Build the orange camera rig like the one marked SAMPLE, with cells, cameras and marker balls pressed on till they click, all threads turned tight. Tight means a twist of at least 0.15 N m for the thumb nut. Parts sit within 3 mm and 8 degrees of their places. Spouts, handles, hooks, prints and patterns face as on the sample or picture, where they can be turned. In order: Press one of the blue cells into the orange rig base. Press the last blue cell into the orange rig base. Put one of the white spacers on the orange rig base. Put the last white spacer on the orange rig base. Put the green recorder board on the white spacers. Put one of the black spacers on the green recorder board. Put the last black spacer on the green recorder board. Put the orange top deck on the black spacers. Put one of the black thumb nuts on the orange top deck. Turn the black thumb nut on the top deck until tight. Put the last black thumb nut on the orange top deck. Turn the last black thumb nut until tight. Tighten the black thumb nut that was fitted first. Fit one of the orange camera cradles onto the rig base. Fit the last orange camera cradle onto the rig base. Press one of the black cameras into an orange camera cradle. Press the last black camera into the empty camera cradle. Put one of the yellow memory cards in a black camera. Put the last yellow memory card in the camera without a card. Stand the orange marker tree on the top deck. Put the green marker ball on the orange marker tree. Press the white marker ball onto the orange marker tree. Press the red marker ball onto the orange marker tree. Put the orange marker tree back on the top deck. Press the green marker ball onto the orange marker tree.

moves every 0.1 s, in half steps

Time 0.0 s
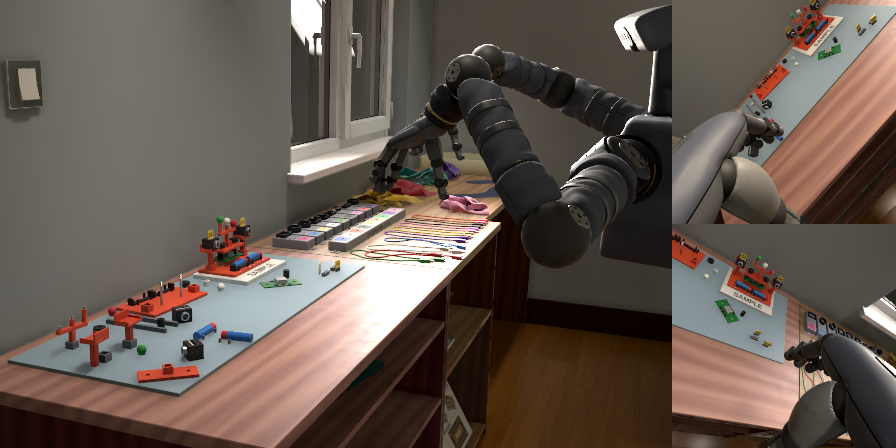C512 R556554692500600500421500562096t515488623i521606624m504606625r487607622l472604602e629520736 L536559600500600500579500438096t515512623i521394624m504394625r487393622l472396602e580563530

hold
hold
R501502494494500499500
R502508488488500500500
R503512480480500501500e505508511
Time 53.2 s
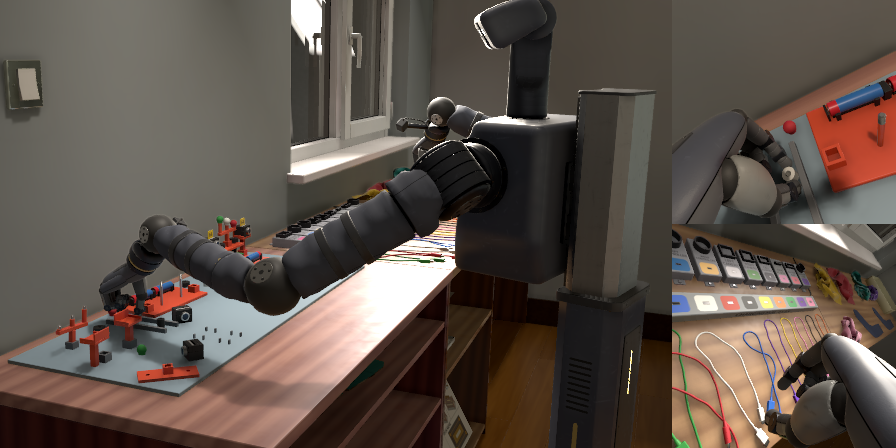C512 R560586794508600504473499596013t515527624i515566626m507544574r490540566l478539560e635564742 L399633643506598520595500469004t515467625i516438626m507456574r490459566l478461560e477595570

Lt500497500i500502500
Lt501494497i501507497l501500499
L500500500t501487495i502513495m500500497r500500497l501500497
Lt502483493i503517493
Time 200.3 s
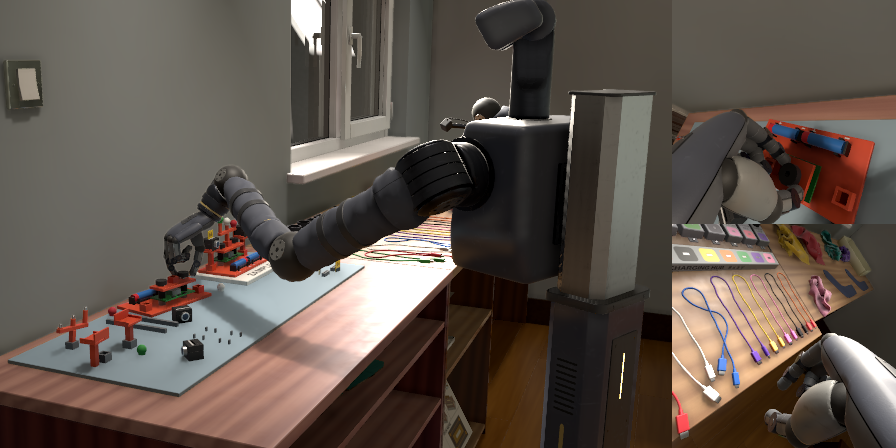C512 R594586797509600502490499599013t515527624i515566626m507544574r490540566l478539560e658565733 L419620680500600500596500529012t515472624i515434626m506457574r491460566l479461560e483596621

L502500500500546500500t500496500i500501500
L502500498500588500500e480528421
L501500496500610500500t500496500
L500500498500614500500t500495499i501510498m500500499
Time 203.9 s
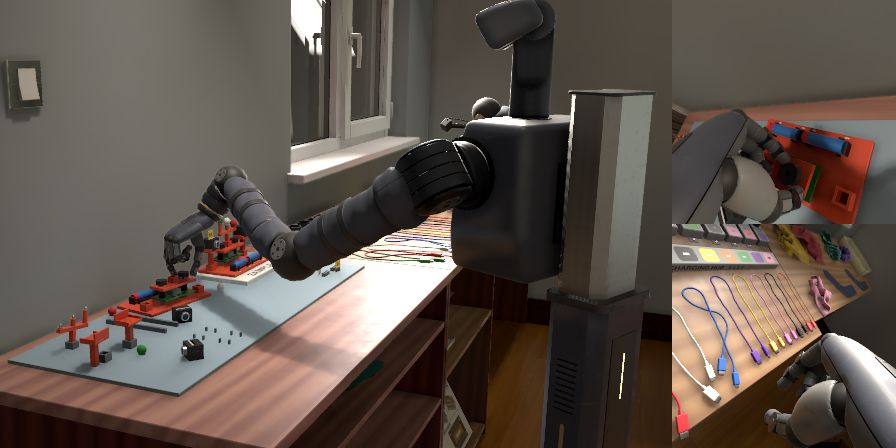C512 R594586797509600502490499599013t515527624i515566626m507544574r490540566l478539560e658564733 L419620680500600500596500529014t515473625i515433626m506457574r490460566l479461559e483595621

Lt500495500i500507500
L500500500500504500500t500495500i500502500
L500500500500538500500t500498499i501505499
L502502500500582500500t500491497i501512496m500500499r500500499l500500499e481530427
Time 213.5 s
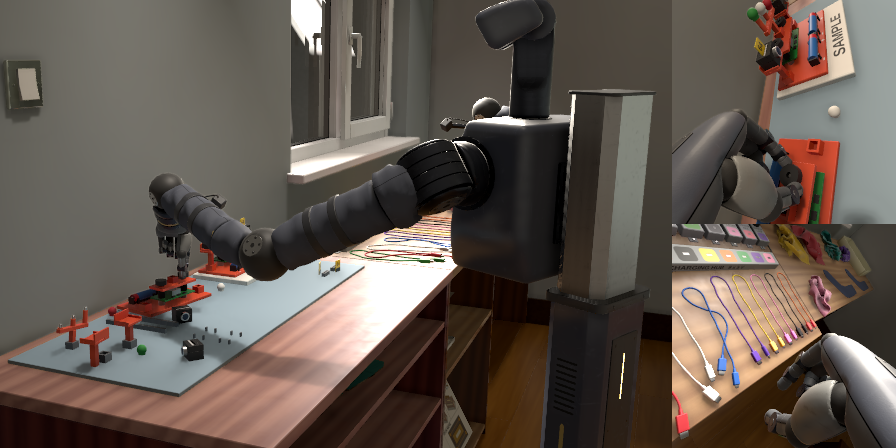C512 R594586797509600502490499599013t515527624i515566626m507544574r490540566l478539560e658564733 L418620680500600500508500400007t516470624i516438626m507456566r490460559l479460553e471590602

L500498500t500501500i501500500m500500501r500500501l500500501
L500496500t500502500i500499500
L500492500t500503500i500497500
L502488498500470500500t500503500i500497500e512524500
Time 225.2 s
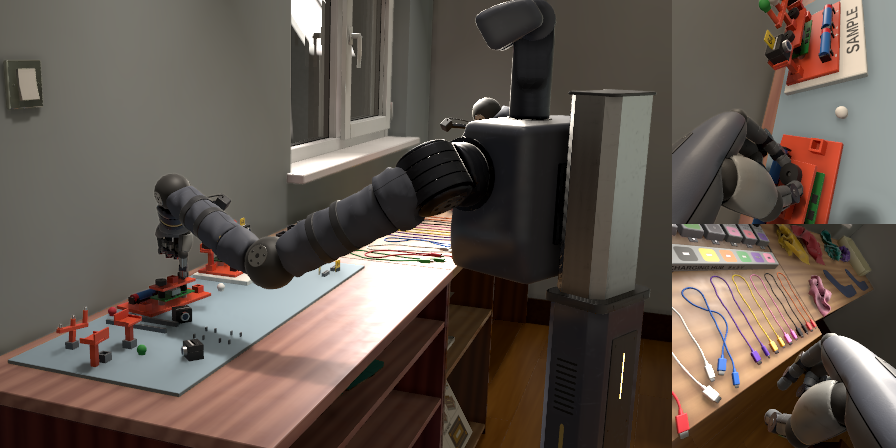C512 R594586798509600502490499599013t515527624i515566626m507544574r490540566l478539560e658565733 L418620680499600500519500402008t516469624i515437625m507455562r490457556l478458551e474594603

L500502500
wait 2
Lt499489497i502512496
L500500502t500497499i501503499
L500496502t500501500i500499500
L500492500500494498500t500502500i500498500
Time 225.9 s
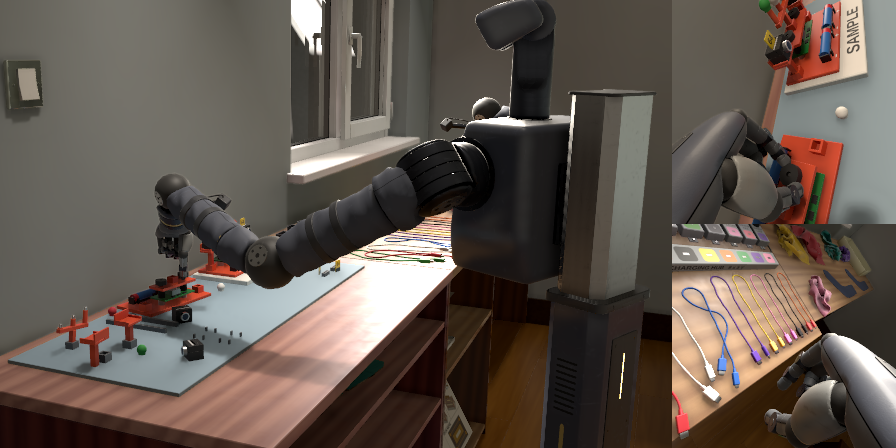C512 R594586797509600502490499599013t515527624i515566626m507544574r490540566l478539560e658565733 L418620680500600500519500402010t516470624i515436625m507455562r490457556l478458551e474594603

L502486500500456500500t500503500i500497500
L502484498498416500500t500505500i500495500m500500501r500500501l500500501
L504488499500394500500t499504500m500501505r500500503l500501504
L502494500500386500500t499503500m500501506r501503505l501503504
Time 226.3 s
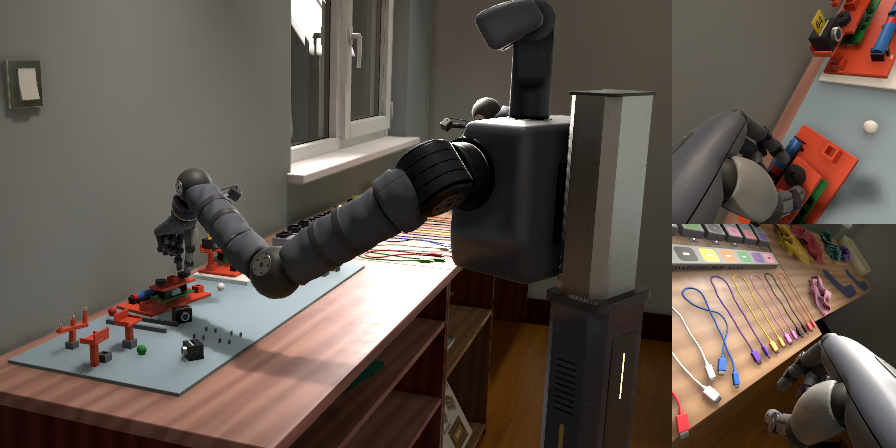C512 R594586797509600502490499599013t515527624i515566626m507544574r490540566l478539560e658565733 L419618680500600499556499417016t516474624i515432625m507455563r490458556l478458551e477599602

L502500502500386500500m499500506r500502506l501501504
L499500504500386502500m499500506r500501503
L500502502498384502500m500500502r500500502l500500502
L500506502498390500500m500500502r500500502l500500502
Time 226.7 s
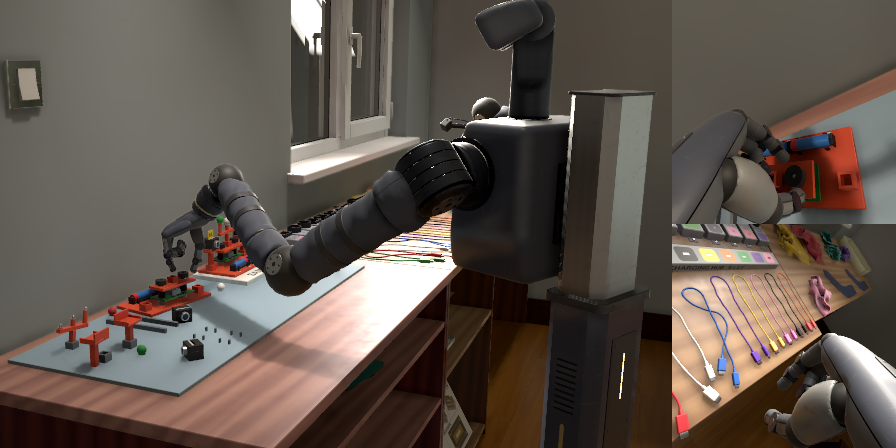C512 R594586798509600502490499599013t515527624i515566626m507544574r490540566l478539560e658565733 L419617680500600501599500486018t516476624i515430625m506456571r490460562l478460556e482599615

L500512502498428500500m500500502
L500518500498470500500r500500502l500500502
L498514498m500500502r500500502
Lm500500502r500500502
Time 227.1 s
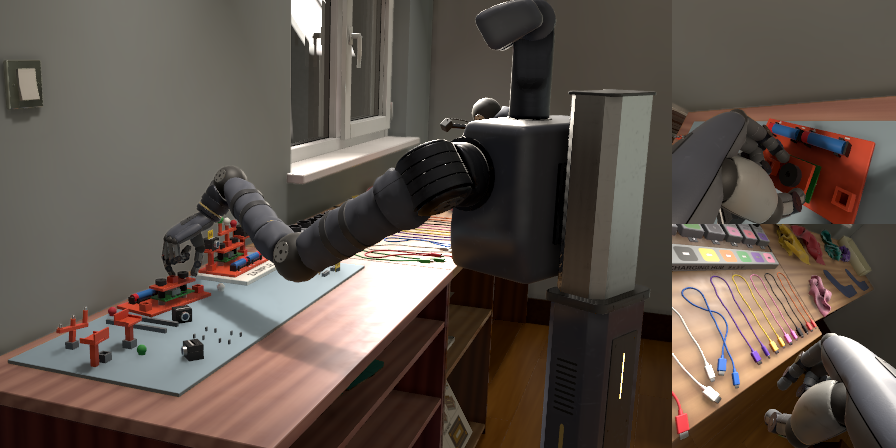C512 R594586798509600502490499599013t515527624i515566626m507544574r490540566l478539560e658565733 L418620680500600500596500530018t515476624i515430625m506456573r490460564l478460558e485596623

Ll501500501
L502500500r500500501
hold
Lt500497500i500504500
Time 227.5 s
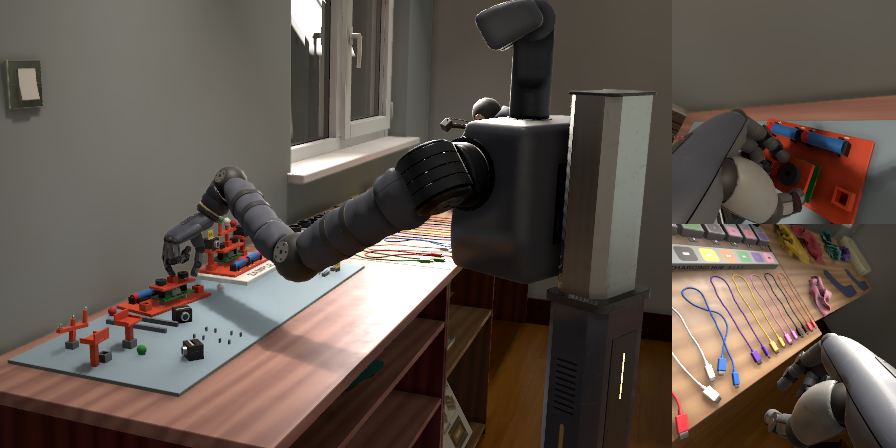C512 R594586798509600502490499599013t515527624i515566626m507544574r490540566l478539560e658565733 L419620680500600500596500529018t515476624i515430625m506457574r490460566l479460559e485596623

Lt500495500i500505500
Li500505500
Lt499496500i500505500
L500500500500506502500t499496500i500505500
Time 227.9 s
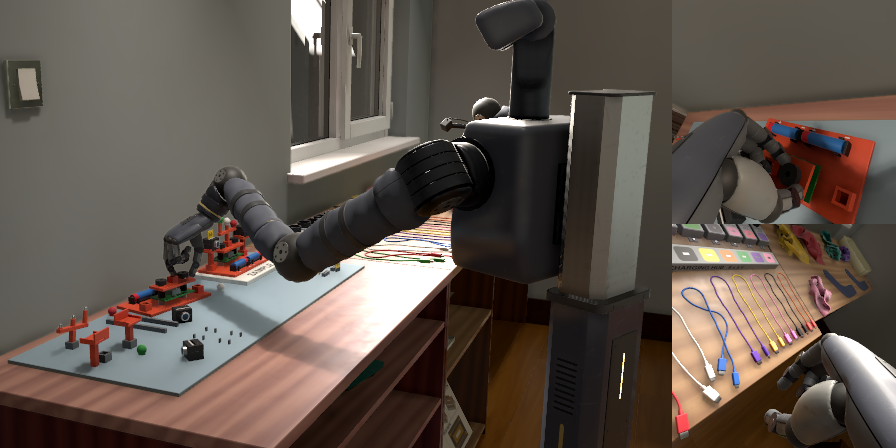C512 R594586798509600502490499599013t515527624i515566626m507544574r490540566l478539560e658565733 L419620680500600500596500529011t515471624i515434626m506457574r490460566l479460559e485596623

L502500500500542500500t500496500i500501500
L502500498500586500500t500497499i500505499
L501500496500610500500t501491497i502513496m500500497r500500498l500500499
L501500496500614500500t501485495i503520493r500500497l500500497
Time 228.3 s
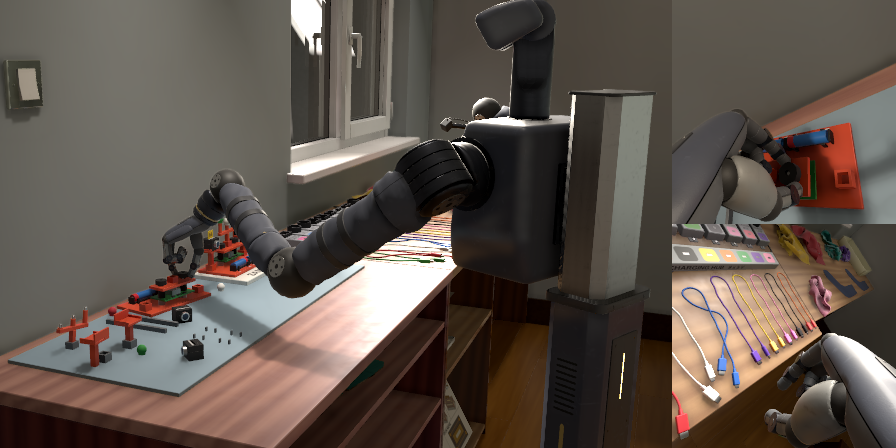C512 R594586797509600502490499599013t515527624i515566626m507544574r490540566l478539560e658565733 L419620680500600499597500478008t516469624i515435626m506456574r490460566l479460559e482602611

L501500496502614498500t501484495i504520493m500500497
L500500498502614498500t500483494i503520493m500500497r500500497
L498500498502612500500m500500497r500500497l501499498
L496500499502608500500m500500497l501499498
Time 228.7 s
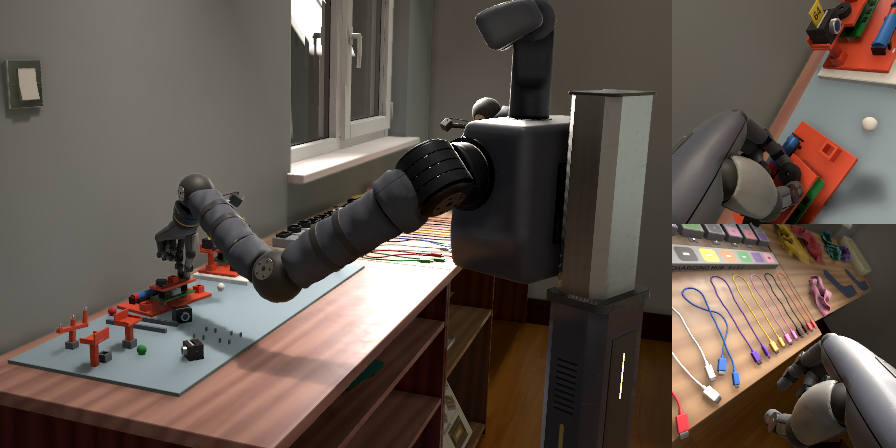C512 R594586797509600502490499599013t515527624i515566626m507544574r490540566l478539560e658565733 L419621680499600499549500413007t516468624i515437625m507456570r490460562l479460556e476599601

L496498499502574498500t500484495m500500497r500500497l501499498
Lm500500497l500500498
Lm500500497r500499497l500500498
L500498500500500500500
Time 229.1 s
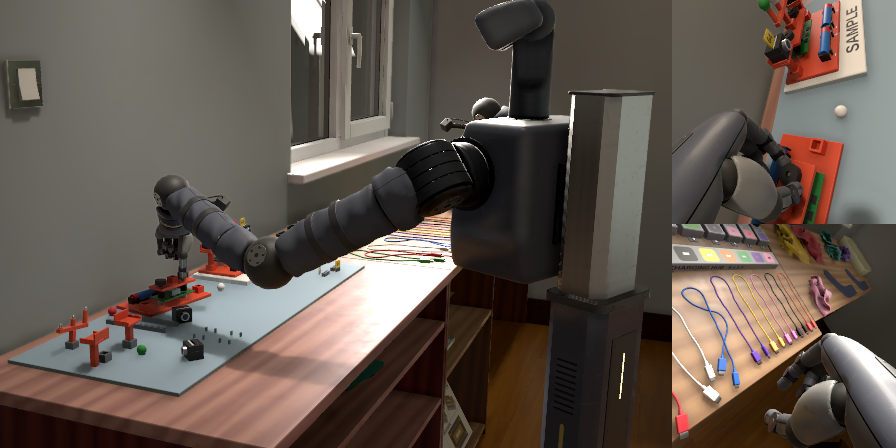C512 R594586798509600502490499599013t515527624i515566626m507544574r490540566l478539560e658565733 L418621680500600500519500402007t516469624i515437625m507456566r490460559l479459553e473594602

Lt500483494m500500497r500499498l500499498
Lt500485496i503516495
Lt500494498i501507498m500500499l500500499
L502498500t500501500i500499500m500500502r500500501l500501501
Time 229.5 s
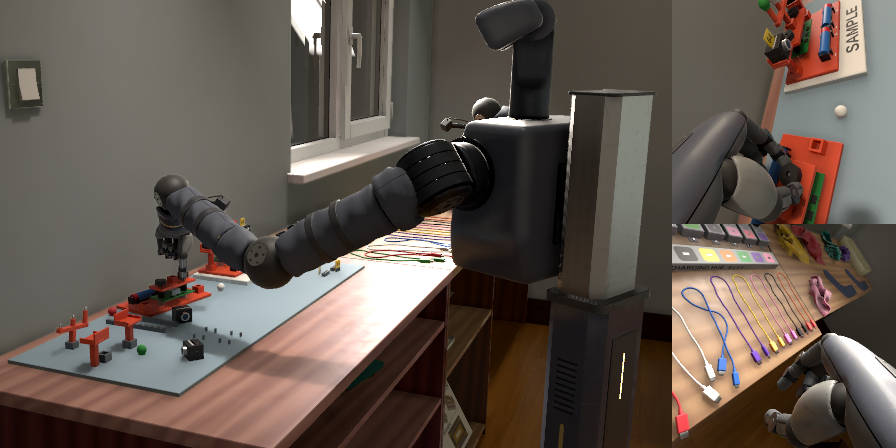C512 R594586798509600502490499599013t515527624i515566626m507544574r490540566l478539560e658565733 L418620680500600500519500402008t516469624i515437625m507456563r490459557l478459551e473594602

L502494500t500502500i500498500m500500502
L502490500500498500500t500503500i500497500
L502486500500464500500t500503500i500497500
L502486498500422500500t500504500i500496500m500500502r500500502l501501502
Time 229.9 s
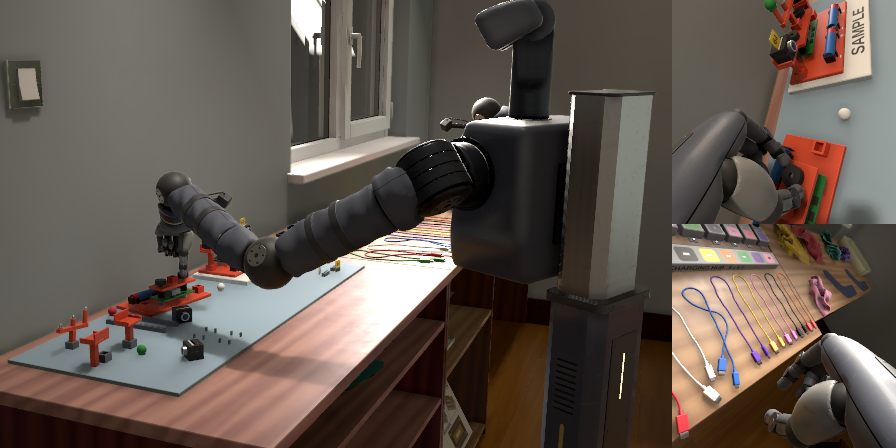C512 R594586798509600502490499599013t515527624i515566626m507544574r490540566l478539560e658565733 L418619680500600500522500402012t516472624i515434625m507456565r490459558l478460552e474595601

L504490497500396500500r500502503l501501504
L502494500500388500500t499502500m500500506r500501506l500501503
L502500502500386500500m499500506
L501500504500386500500m499500506l500500502
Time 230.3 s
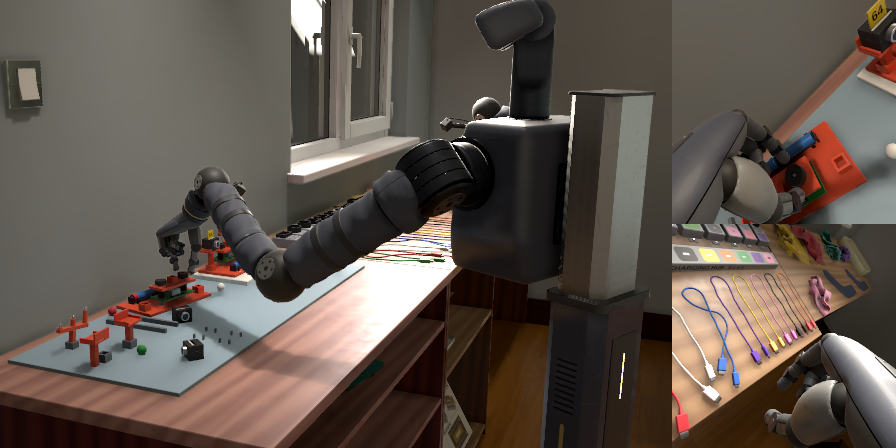C512 R594586797509600502490499599013t515527624i515566626m507544574r490540566l478539560e658565733 L419617680500600500588500452017t515475624i515431625m507456571r490460563l478461556e479600605

L500502502498386500500t500501500m500500502r500500502
L498504502498386500500m500500502
L498510502498418502500l500500502
L500516500498464502500r500500501
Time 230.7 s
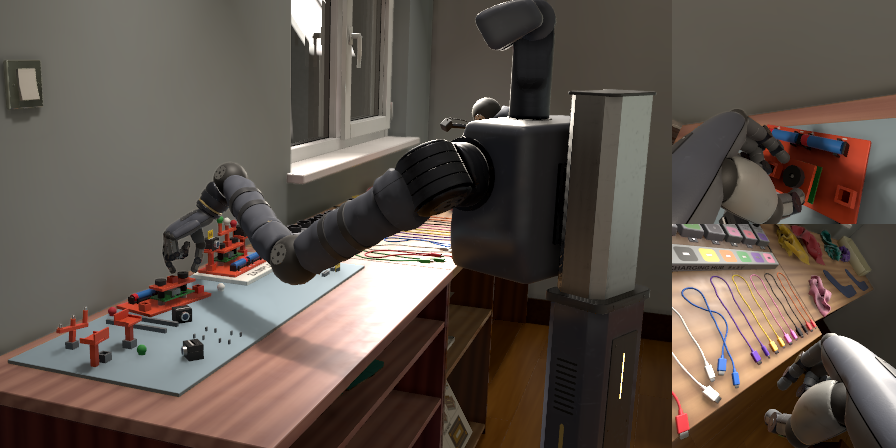C512 R594586798509600502490499599013t515527624i515566626m507544574r490540566l478539560e658565733 L419618680500600501597500525018t515476624i515430626m506457574r490460565l478461558e484596621

L500516498498492500500
hold
hold
hold
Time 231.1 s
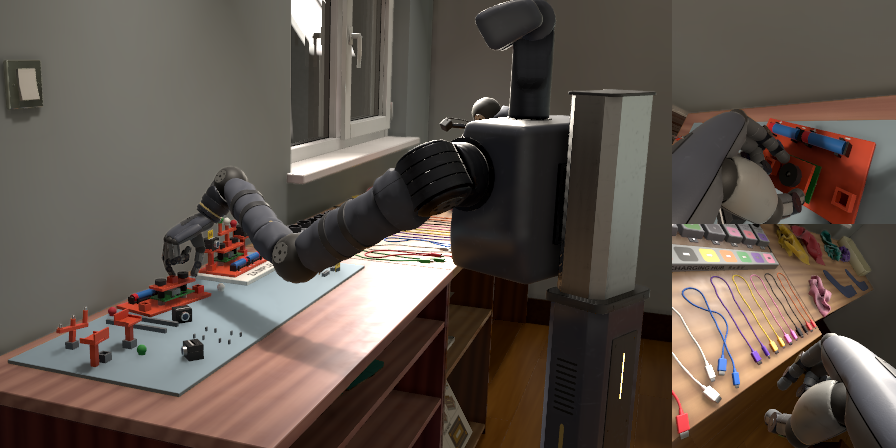C512 R594586797509600502490499599013t515527624i515566626m507544574r490540566l478539560e658565733 L419620680500600500596500529018t515476624i515430626m506457574r490460566l478461559e484597622

hold
Lt500499500i500502500
Lt500496500i500505500
hold
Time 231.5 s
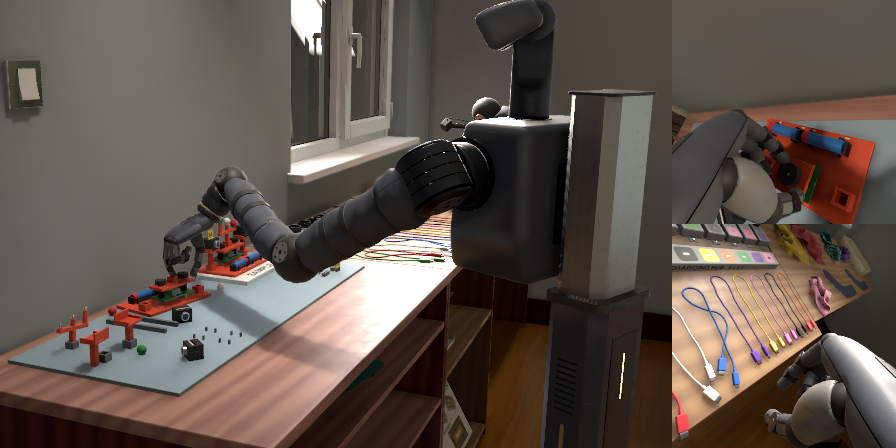C512 R594586797509600502490499599013t515527624i515566626m507544574r490540566l478539560e658565733 L419620680500600500596500528014t515474624i516433626m506457574r490460566l478461559e484597622

L500500498500506500500t500496500i500505500
L500500498500548498500t500496500i500506500
L502502498500594498500i500501499
L502500496500618500500t500496500i500500499
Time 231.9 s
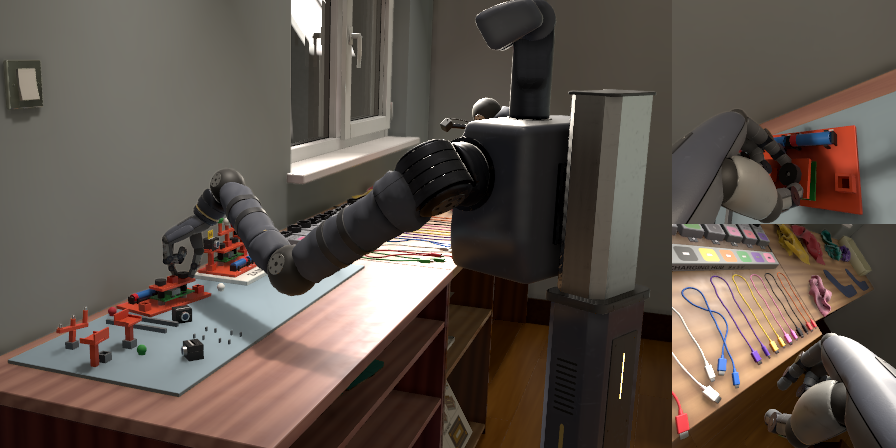C512 R594586798509600502490499599013t515527624i515566626m507544574r490540566l478539560e658565733 L419620680500600499599500484010t516470624i515435626m506456574r490460566l478461559e483600614

L502500496500622500500t499500500i500504499
L500500498502620500500t500494498i501512498m500500499r500499499
L500500500502616498500t501488496i503520495m500500497r500500497l501500497
L498500500502612498500t502483494i504522493
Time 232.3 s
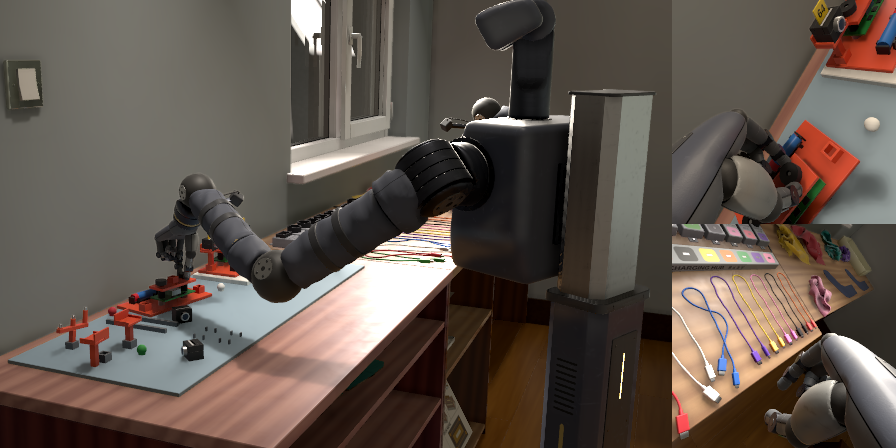C512 R594586798509600502490499599013t515527624i515566626m507544574r490540566l478539560e658565733 L419620680500600499560499420008t515469624i515436626m506456573r490460565l478461559e477600600

L498500502502610498500m500500497r500500497e463440503
L498500502502580498500t501482494i503519493m500500497r500500497l501499498e469444508
L498498500502536500500m500500497l501499498
Lm500500497r500500497l500500498
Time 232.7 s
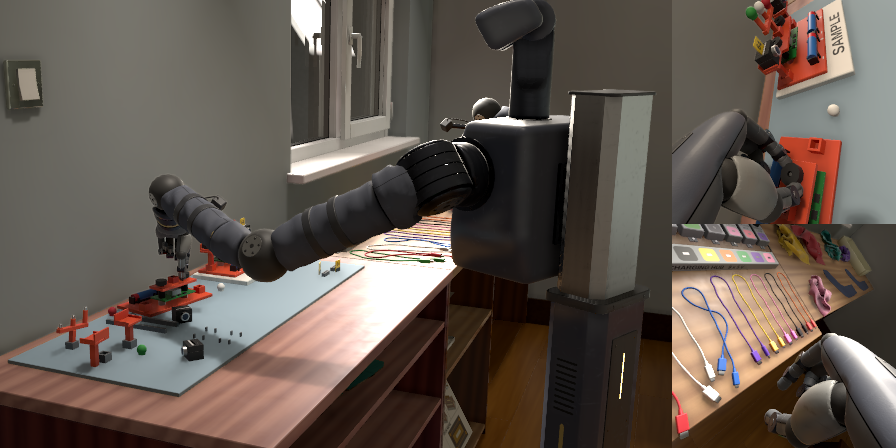C512 R594586798509600502490499599013t515527624i515566626m507544574r490540566l478539560e658565733 L418620680500600500508500400008t516470624i516438626m506456569r491460561l479460555e471590601

Lm500500497l500500498
Lm500500497r499500497l500500498
hold
Lt500488496i501512496r500500499
L504498501t500497499i500503499m500500501r500500501l500500501
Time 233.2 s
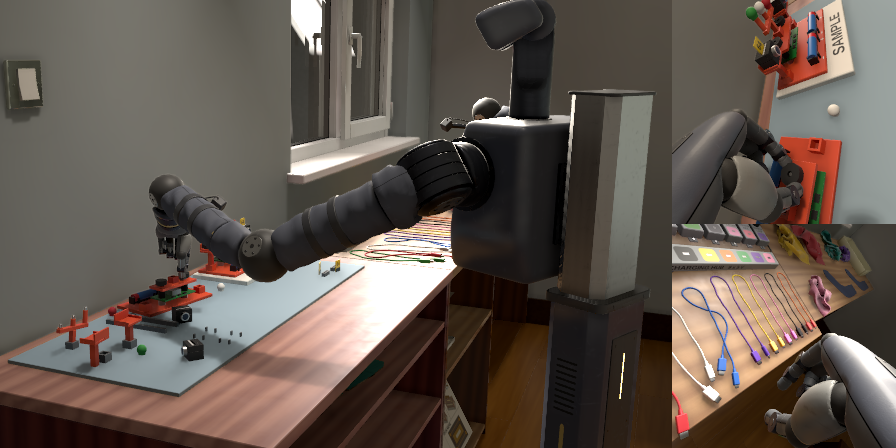C512 R594586798509600502490499599013t515527624i515566626m507544574r490540566l478539560e658565733 L418620680499600500508500400008t516470624i516438626m506456566r490460558l479460553e471590601

Lt500501500i500499500
L504494499t500502500i500498500r500500501
L504488501500486498500t501503500i501497500e504508501
L504484501498444498500t500505500i500494500m500500501r500500501e528542506
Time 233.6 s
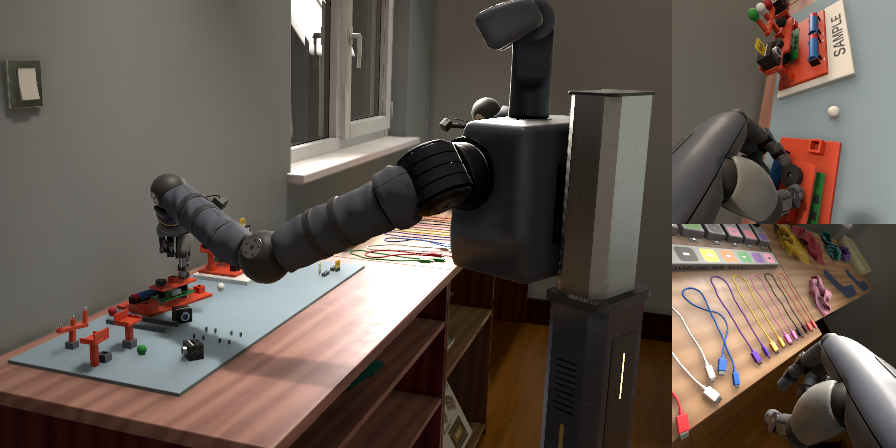C512 R593586798509600502490499599013t515527624i515566626m507544574r490540566l478539560e658565733 L419619680500600500512500401012t516472624i516435626m506456567r490460559l478460554e472591601

L504486497498404500500t500503500m500501503r500500502l501501502e539560507
L502494496500384500500m500502504l500501504e539552511
L500496500500380502500m500500505r500500502
L502500502500378502500t499501500i499500499m500499504r500500502l500500503
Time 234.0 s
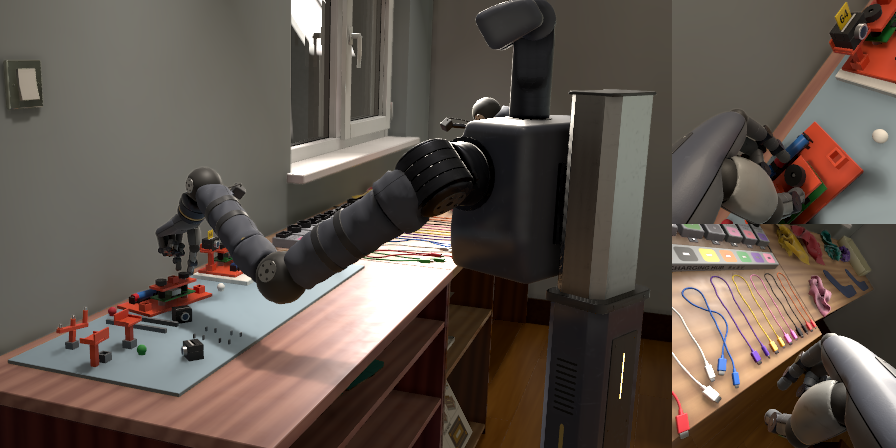C512 R594586797509600502490499599013t515527624i515566626m507544574r490540566l478539560e658565733 L419617679501600500570500429017t516475624i516430626m506458570r490460561l479461556e479601604

L501502504498378500500m500500502r500500502
L499504504498378500500m500500502r500500502l500500502
L498506502498388502500r500500502e515462585
L498512500498430502500m500499501
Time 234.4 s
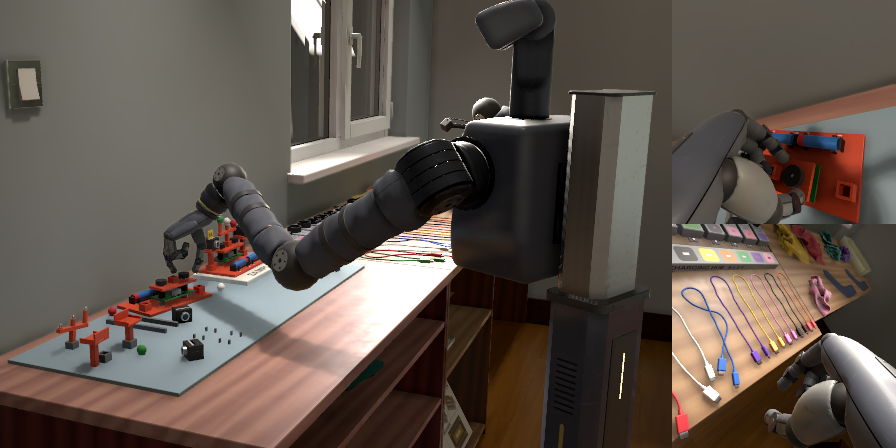C512 R594586798509600502490499599013t515527624i515566626m507544574r490540566l478539560e658565733 L419618680501600501600499509018t515476624i515430625m506457574r490460564l478461559e484598620

L498516500r500500502
L500512498r500499501
hold
hold
